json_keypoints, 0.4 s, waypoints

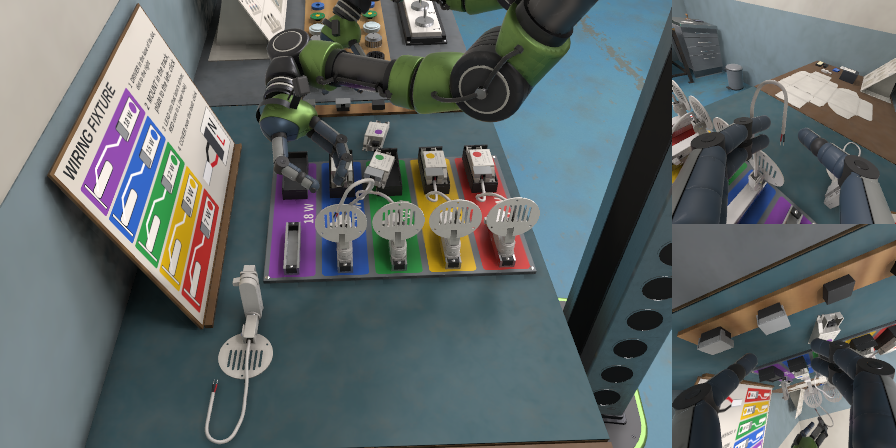R 506 -260 72, -9 65 -75, -98 6 17, 58, tips 0 -38 145, 12 37 147, -12 37 146. L 465 222 208, -59 72 -36, 75 66 9, 30, tips 0 24 146, 12 -23 147, -12 -23 146. Base. Camera 339 898 764, 12 -72 -69, -99 -14 -3
{"right": {"points": [517.0, -338.7, 161.9, 544.2, -262.5, 65.0, 467.5, -257.9, 78.5], "thumb": [0.0, -38.0, 145.4], "index": [11.5, 37.1, 146.5], "middle": [-11.5, 37.1, 146.3]}, "left": {"points": [536.1, 135.4, 251.1, 483.6, 238.5, 210.6, 446.3, 205.7, 206.2], "thumb": [0.0, 24.0, 145.6], "index": [11.5, -22.8, 146.5], "middle": [-11.5, -23.0, 146.4]}, "base": [0.0, 0.0, 0.000]}

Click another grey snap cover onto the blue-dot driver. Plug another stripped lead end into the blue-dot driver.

{"right": {"points": [521.1, -339.7, 161.5, 543.9, -265.8, 61.8, 467.5, -262.4, 77.4], "thumb": [0.0, -38.8, 145.1], "index": [11.5, 37.8, 145.9], "middle": [-11.5, 37.1, 146.2]}, "left": {"points": [535.8, 135.9, 251.3, 483.2, 238.9, 210.5, 445.9, 206.0, 206.2], "thumb": [0.0, 24.2, 145.8], "index": [11.5, -22.8, 147.1], "middle": [-11.5, -23.3, 147.1]}, "base": [0.1, 0.0, 0.000]}
